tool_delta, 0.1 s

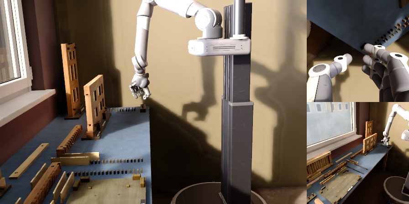R -91 376 1988, -2 84 54, -71 -39 59, 25, tips 0 -27 176, 30 22 178, 0 22 178, -30 22 178. Base. Camera 529, -1 21 98, 100 4 0

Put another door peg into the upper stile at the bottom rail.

R468508523515500493499t500501500i500501500m500500500r500501500 B500500500
